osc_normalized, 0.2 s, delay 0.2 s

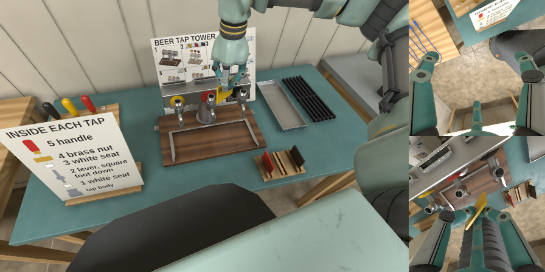R 490 -243 275, 0 0 -100, -91 -41 0, 1, tips 0 -10 146, 5 5 146, -5 5 146. L 364 367 562, 0 0 -100, 0 -100 0, 142, tips 0 82 147, 71 -41 147, -71 -41 147. Base. Head -21 54. Camera 94 -26 650, 54 -21 -81, -35 -94 0

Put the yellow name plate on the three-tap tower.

[0.221, 0.196, 0.055, -0.008, -0.007, -0.242, 0.84, 0.000, 0.000, 0.000, 0.000, 0.000, 0.000, 0.000, 0.000, 0.000, 0.000, 0.000, 0.000, 0.000, 0.000, 0.000, -1.00, 0.000, 0.000, 0.000, 0.000, 0.000, 0.000, 0.000, 0.000, 0.000, 0.000, 0.000, 0.000, 0.000, 0.000]
